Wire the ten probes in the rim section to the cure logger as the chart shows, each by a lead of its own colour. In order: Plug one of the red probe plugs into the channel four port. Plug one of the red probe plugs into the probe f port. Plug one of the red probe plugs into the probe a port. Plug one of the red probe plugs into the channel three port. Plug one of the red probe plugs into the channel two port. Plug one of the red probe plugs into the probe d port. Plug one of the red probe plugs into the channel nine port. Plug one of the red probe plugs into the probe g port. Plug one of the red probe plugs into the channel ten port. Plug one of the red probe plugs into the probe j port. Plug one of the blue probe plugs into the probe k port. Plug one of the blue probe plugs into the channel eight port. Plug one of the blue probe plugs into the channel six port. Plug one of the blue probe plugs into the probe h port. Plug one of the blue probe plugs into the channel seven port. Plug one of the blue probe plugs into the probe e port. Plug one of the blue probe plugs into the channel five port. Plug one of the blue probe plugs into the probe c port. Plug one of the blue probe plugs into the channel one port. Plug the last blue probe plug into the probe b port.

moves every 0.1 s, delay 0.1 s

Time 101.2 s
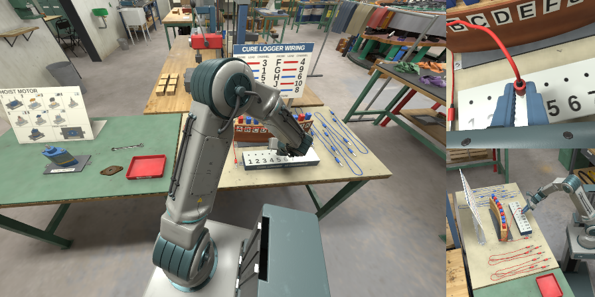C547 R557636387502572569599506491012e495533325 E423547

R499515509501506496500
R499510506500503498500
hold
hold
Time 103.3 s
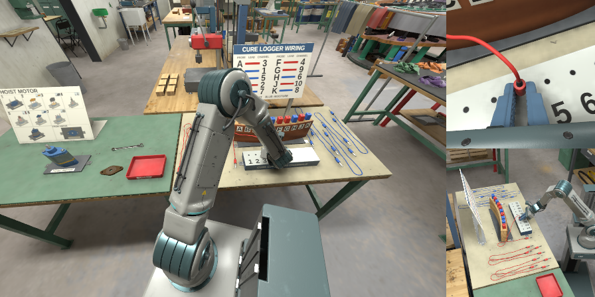C547 R557652391512568572599500483012e498542337 E423547

R499505499
R499501499
R499500499
hold
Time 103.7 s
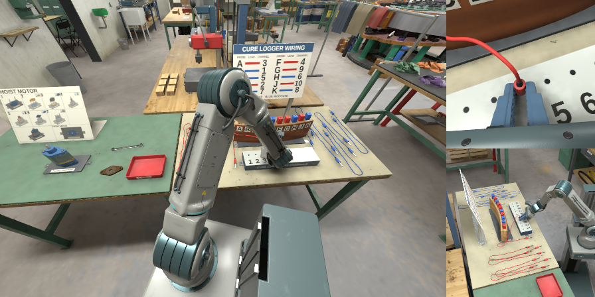C547 R557652391512570571599500483012e497542336 E423547

hold
R499499499499500500510
hold
R500499500
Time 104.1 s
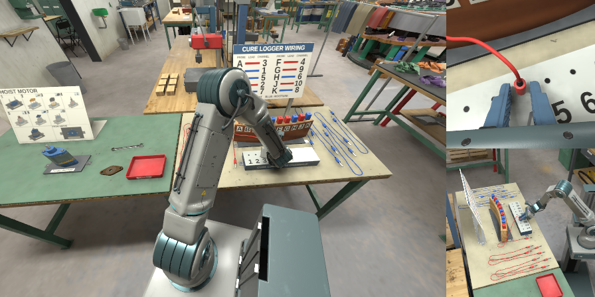C547 R556652391512570570599500483022e497541336 E423547

hold
R499497496
R496491487
R493485480499497502500
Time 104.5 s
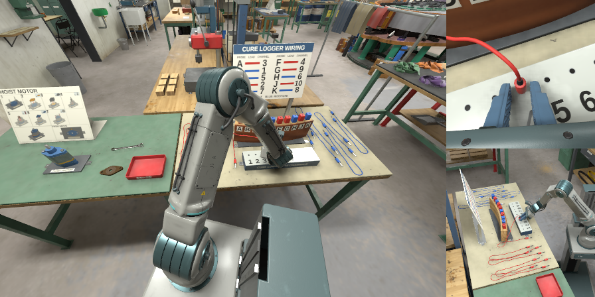C547 R556650388512571570599500483022e496540334 E423547

R490483478496494505500
R486484480494490507500
R482487483492488509500
R480490486489487508503
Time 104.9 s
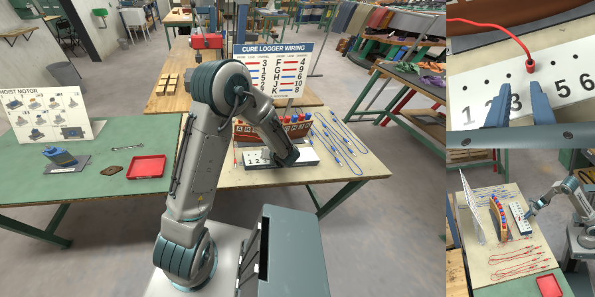C547 R550644380497576565600508495022e495534326 E423547

R476492489486488506500
R472493491484490503505
R471495493483493501500
R471497495482495499500
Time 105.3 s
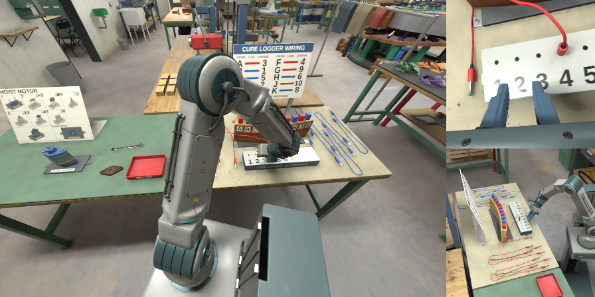C547 R539641375485588545599514507027e488530323 E423547

R471497497482496497500
R470498498482497497503
R471499499481498497500
R472501500481499496500
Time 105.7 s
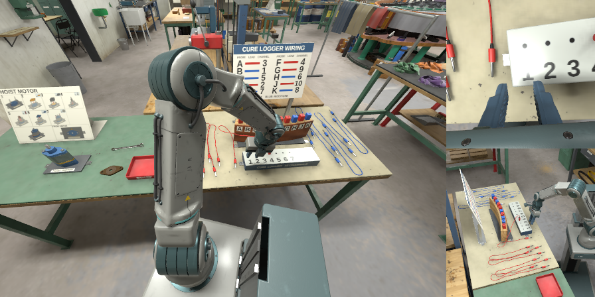C547 R527640374487597519599512507030e476530325 E423547

R473504503482499496500
R475507505482500496500
R479511508481501496500
R483514511481501496500
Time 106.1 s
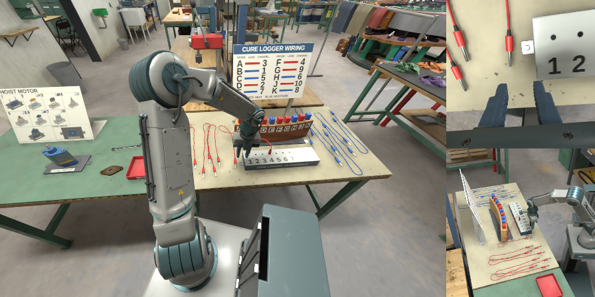C547 R517643376493599492600507505030e464536334 E423547

R488516513482502496500
R492517514483502496500
R495517514484502497500
R497516513486502498500
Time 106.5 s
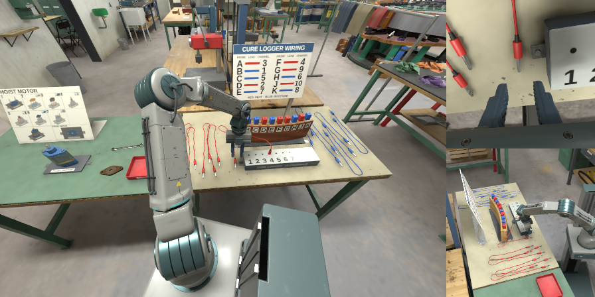C547 R513649382499595467600502501030e458551348 E423547

R500514511490502498500
R500510508494502499500
R499505504
hold
